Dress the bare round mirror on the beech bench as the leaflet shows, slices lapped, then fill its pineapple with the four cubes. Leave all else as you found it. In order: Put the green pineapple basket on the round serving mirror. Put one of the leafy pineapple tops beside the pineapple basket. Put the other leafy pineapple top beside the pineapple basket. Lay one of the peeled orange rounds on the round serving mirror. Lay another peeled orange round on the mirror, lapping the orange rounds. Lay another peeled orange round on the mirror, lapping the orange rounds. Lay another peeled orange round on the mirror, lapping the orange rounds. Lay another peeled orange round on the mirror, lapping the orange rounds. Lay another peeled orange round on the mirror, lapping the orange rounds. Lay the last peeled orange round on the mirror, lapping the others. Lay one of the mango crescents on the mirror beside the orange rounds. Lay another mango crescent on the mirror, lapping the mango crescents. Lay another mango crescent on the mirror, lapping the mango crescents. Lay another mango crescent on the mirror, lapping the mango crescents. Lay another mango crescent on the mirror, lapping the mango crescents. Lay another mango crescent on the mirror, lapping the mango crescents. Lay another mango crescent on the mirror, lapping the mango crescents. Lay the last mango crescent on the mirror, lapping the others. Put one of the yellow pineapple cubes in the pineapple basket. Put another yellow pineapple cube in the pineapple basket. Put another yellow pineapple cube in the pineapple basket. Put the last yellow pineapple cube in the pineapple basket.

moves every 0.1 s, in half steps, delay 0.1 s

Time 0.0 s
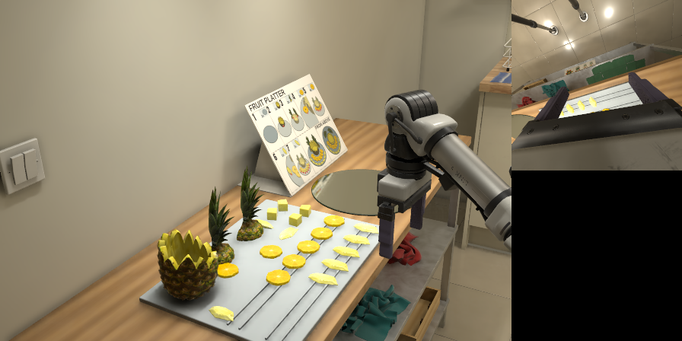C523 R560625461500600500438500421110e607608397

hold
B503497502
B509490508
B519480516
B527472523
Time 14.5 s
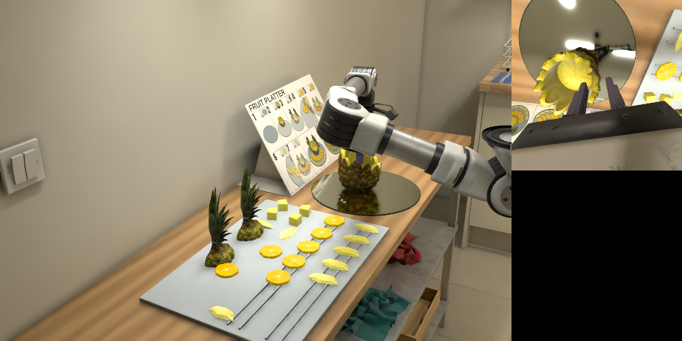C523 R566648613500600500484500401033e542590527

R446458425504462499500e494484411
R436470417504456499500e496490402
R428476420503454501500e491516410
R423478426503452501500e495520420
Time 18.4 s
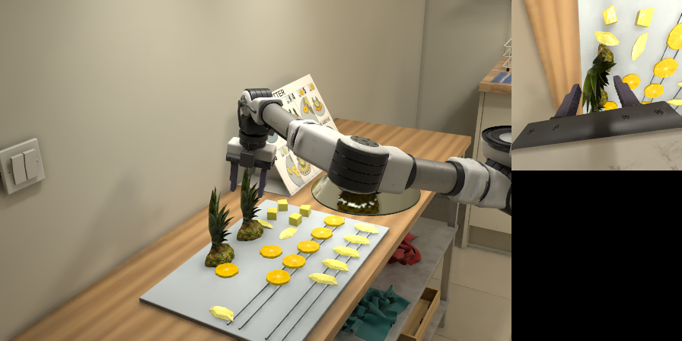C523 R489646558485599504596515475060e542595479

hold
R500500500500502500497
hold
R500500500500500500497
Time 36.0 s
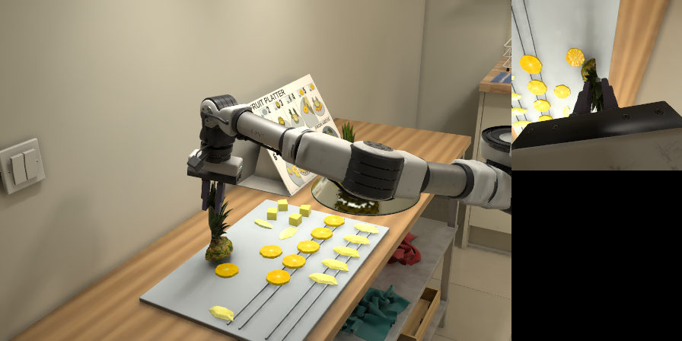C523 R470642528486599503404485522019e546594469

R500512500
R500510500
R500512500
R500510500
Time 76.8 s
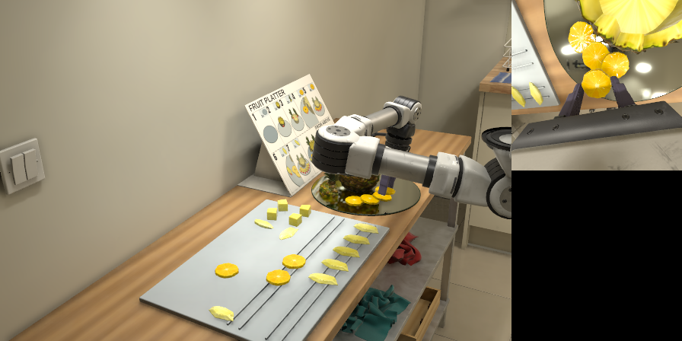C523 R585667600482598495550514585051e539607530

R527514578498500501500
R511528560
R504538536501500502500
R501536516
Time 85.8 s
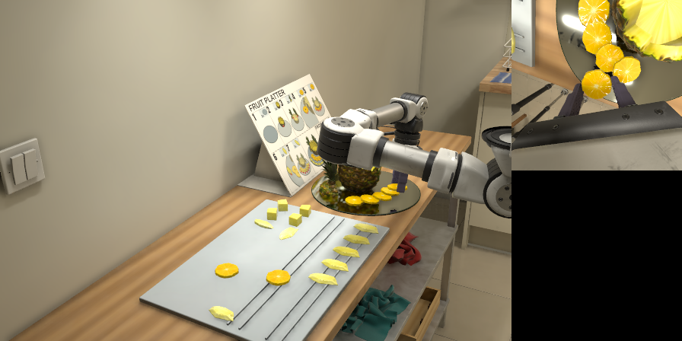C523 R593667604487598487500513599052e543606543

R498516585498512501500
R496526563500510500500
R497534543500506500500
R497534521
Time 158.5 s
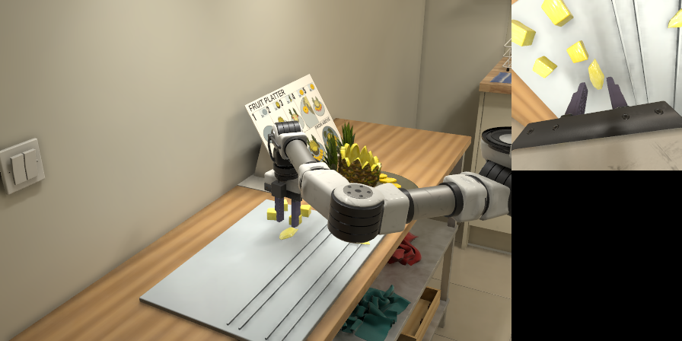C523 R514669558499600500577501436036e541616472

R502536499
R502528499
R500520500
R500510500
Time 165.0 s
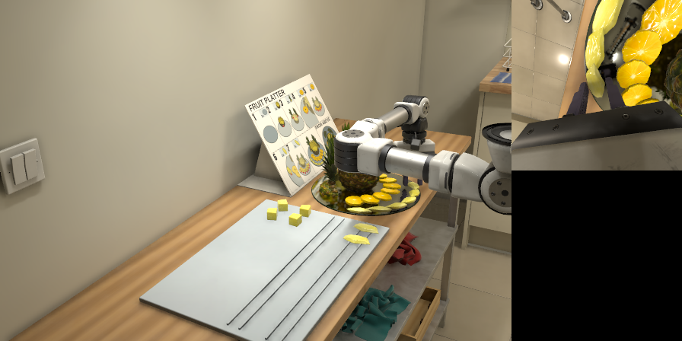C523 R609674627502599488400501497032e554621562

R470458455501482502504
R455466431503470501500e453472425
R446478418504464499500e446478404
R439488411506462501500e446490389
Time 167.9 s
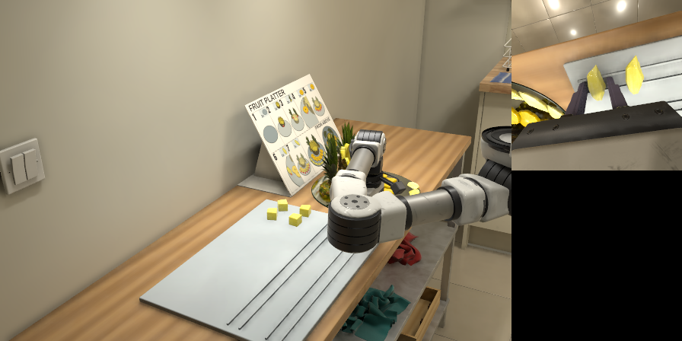C523 R564676560500600500449500414036e540622473

R500500500500500500497
hold
hold
hold
R500500500501500502497
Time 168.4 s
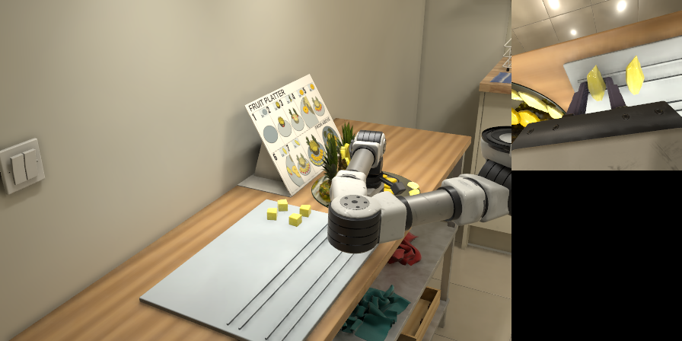C523 R564676560500600500449500414033e540622473

hold
R500500500500500500497
hold
R500498500
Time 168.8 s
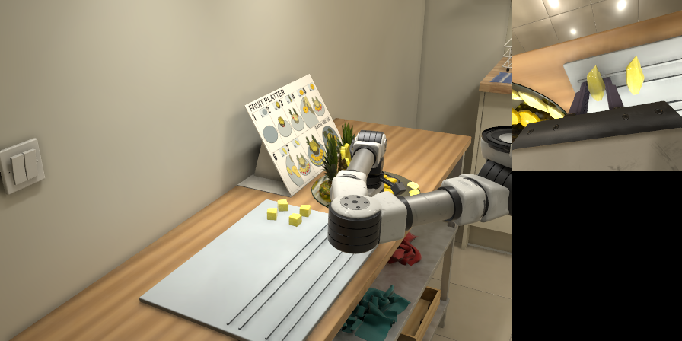C523 R564676560500600500449500414029e540622473

R500486500500500500497
R500470500
R500458500
R500458500
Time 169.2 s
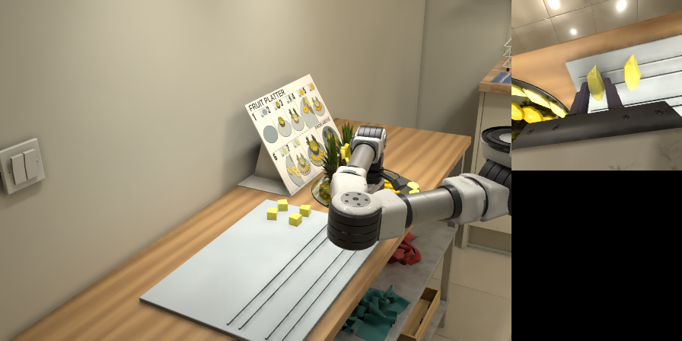C523 R564672559500600500449500414027e540620473

R500472500
hold
hold
hold
R515500519499504498500
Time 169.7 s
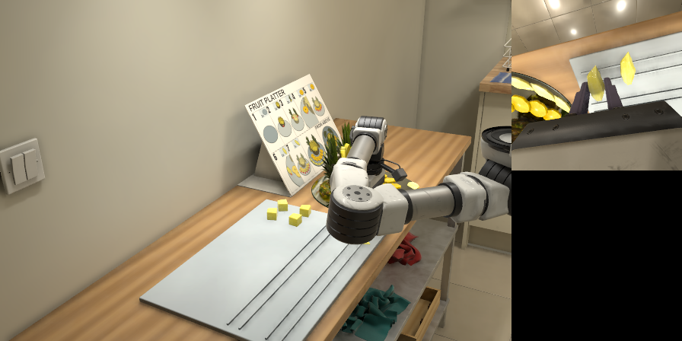C523 R564667560500600500449500414027e540617473

R531502540499508498500
R543502555499512498500
R551502562499514498500
R557502572498518497500e480498611
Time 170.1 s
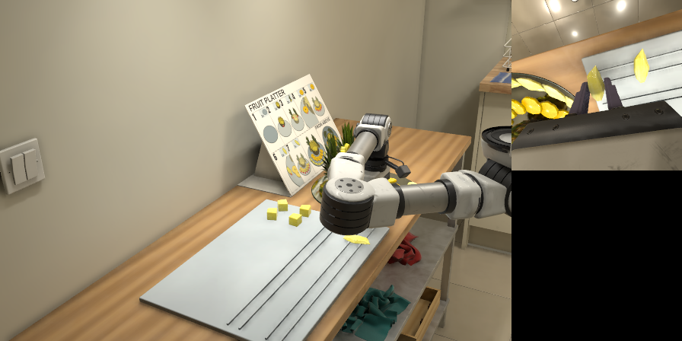C523 R569667566501600499445500417027e537616483

R563502581498520497500e485502622
R564502587498520497500
R563502588498518497500
R559502590498518497500
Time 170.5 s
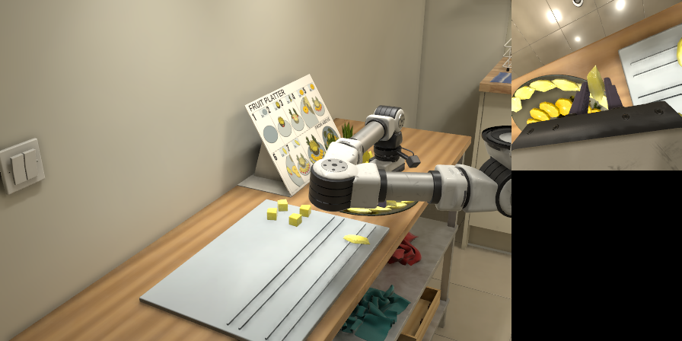C523 R581667582503600497434499425027e534616507

R558502591498520497500
R556502592498520497500
R553502595499520498500
R545502597499520498500
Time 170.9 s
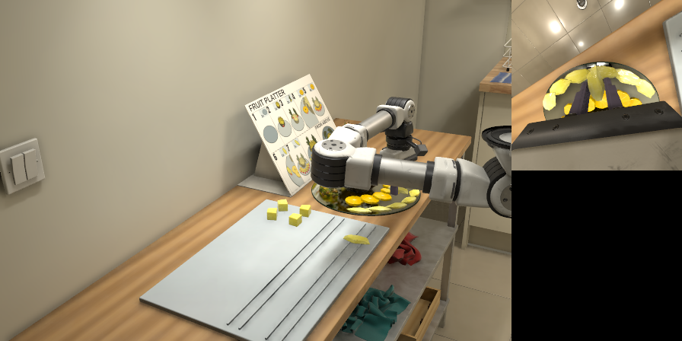C523 R593668601504600494425499434027e538615532

R539502599498520497500
R532504599496518498500
R527508595497518499500
R521512587499516498500
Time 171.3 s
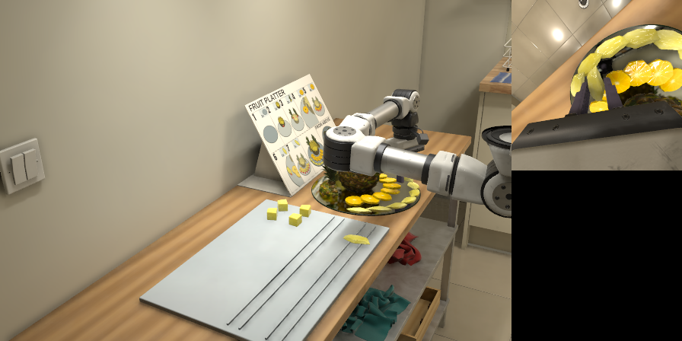C523 R602668621505599491416499445027e548615553

R517520573499514498500
R512528554500510500500
R507532536500506500500
R502530518
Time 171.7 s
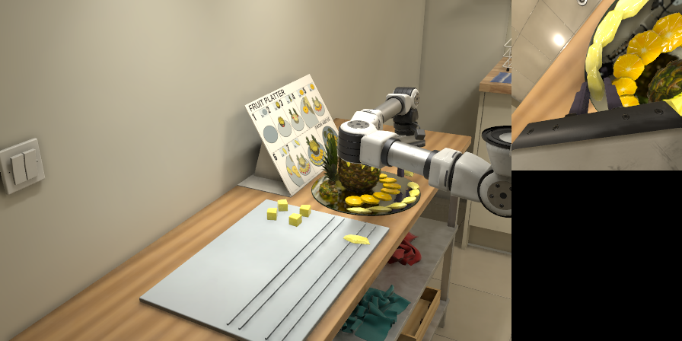C523 R606672636505599488411499454027e557617566

R499526506
R498516501
R500504500502500499505
R500500500
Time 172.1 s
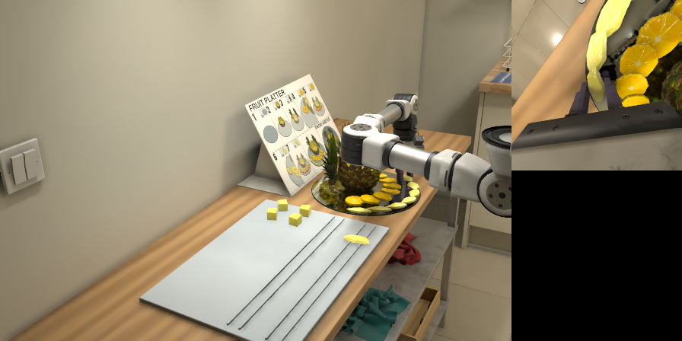C523 R606677638505599488411499455027e559619568

R500500500500500500500
hold
hold
hold
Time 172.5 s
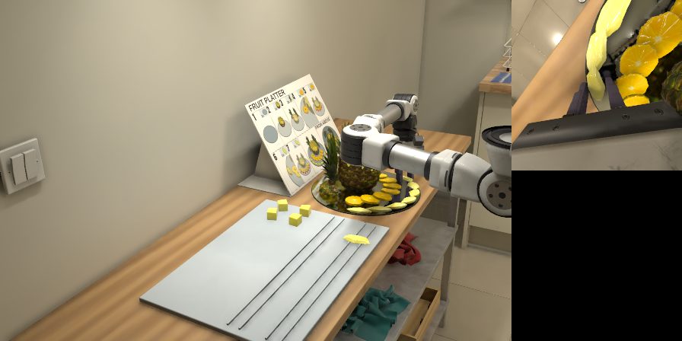C523 R606677638505599489411499455032e558619568

hold
hold
R500482500
R498466497
R487454477501496502500
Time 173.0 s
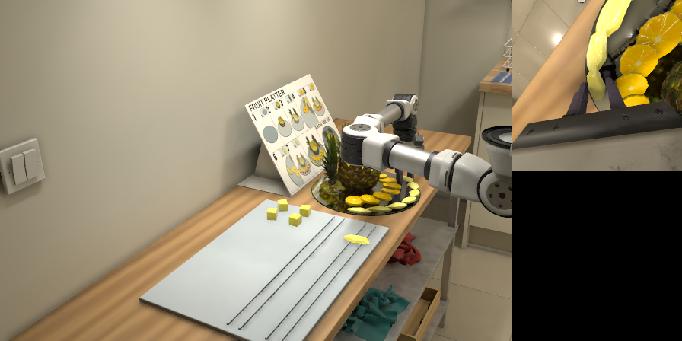C523 R606676638505599489411499455032e558619568

R474458453501492502504
R459466427503488501500e446488428
R451478410503484501500e438496409
R446488404503482501500e440502401
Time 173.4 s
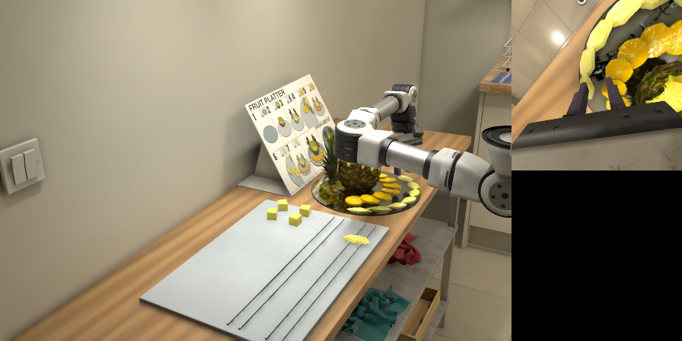C523 R602668630504599490413499451032e552615559

R446492404503482501500
R447496401501482502500
R446498399501482502500
R444498400502482503500
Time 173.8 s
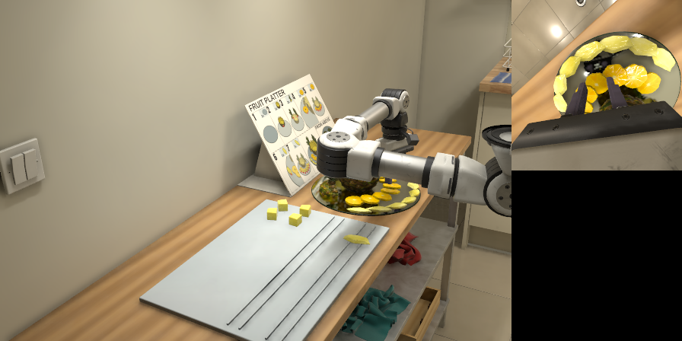C523 R591666610505600494420500440036e540615538

R445498402502482503500
R447496401501482502500
R446496399501484502500
R444498400501482502500
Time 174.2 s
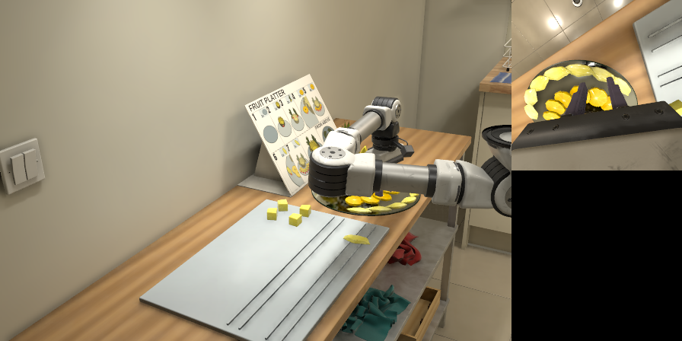C523 R580665590503600496428500430036e535614513

R444498400501482502500
R447498401501482502500
R447498401502484503500
R447500401501484504500e540516378
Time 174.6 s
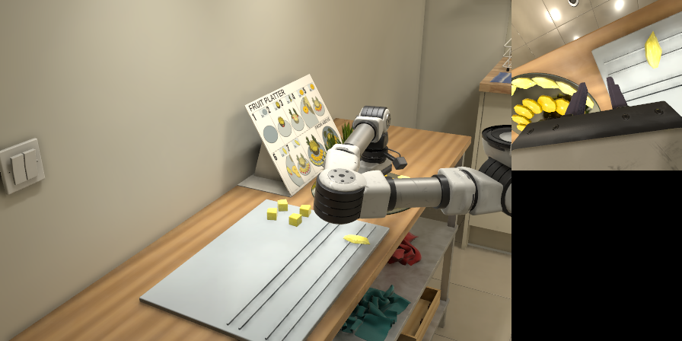C523 R568665569502600498438500422036e536616486

R447504405499482503500
R456510419501486502500
R467514438501490502500
R482510466498494501500
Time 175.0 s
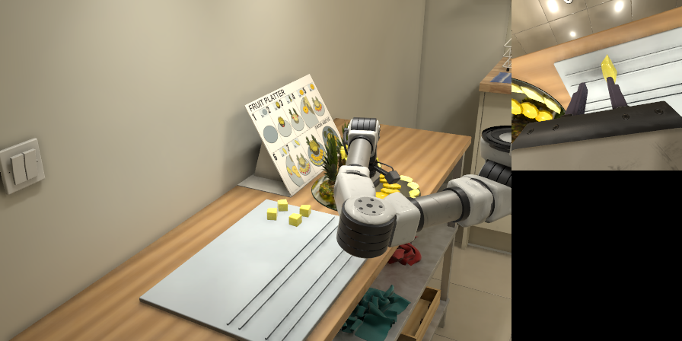C523 R558665550500600500447500415036e545619462

R492504488
hold
R500500500500500500500
hold
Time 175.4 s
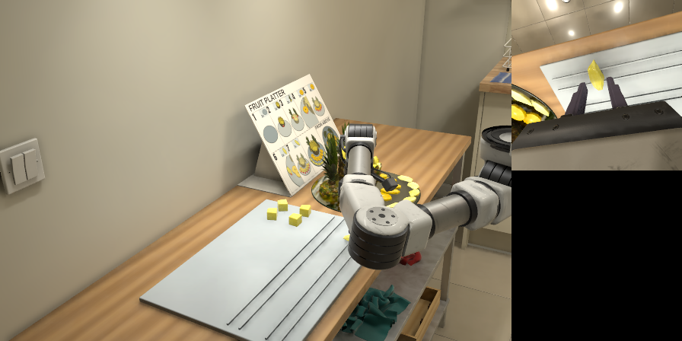C523 R556667546500600500449500414036e548620457

hold
hold
R500520500
R500540500
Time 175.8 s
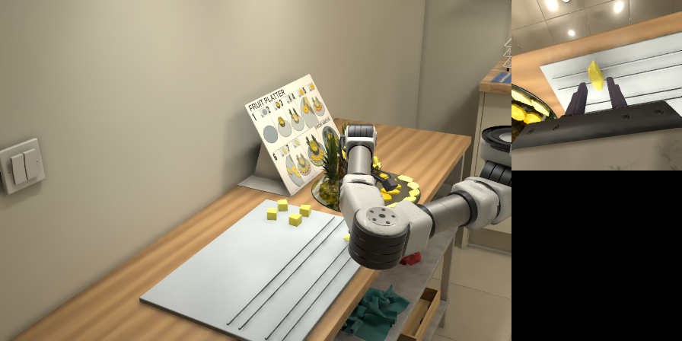C523 R555667546500600500449500414036e548620457

R500546500
R500538500
R500522500
hold
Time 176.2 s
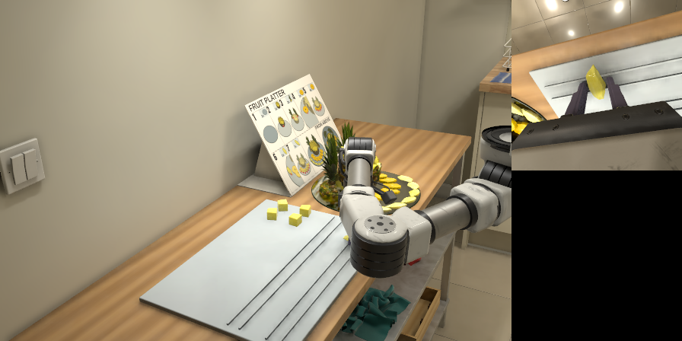C523 R556675546500600500449500414036e549624457

hold
R499500498500500500497
R499500498500500500496
hold
hold
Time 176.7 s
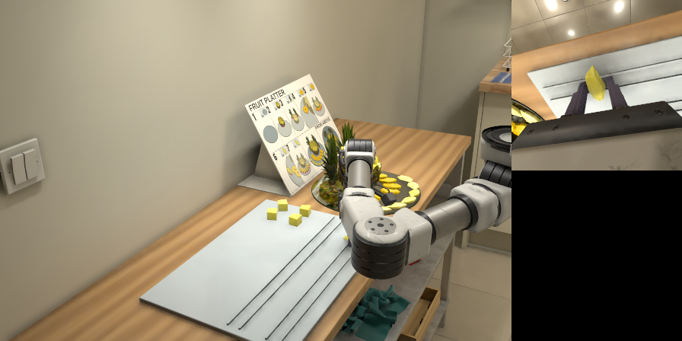C523 R555676546500600500449500414036e549625457

hold
R500500500500500500497
hold
R500500500500500500497
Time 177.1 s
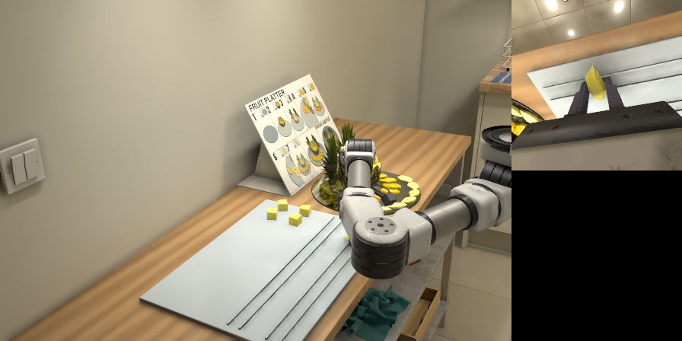C523 R555676546500600500449500414029e549625457

hold
hold
R500492500
R500478500500500500497
R500464500500500500496
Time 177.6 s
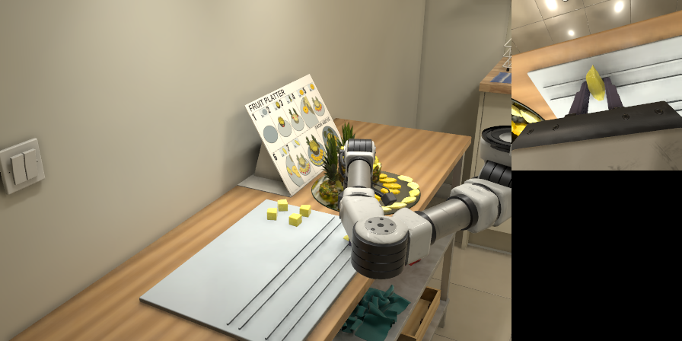C523 R555675546500600500449500414028e549624457

R500456500500500500508
R501464502
R500482500
R500496500
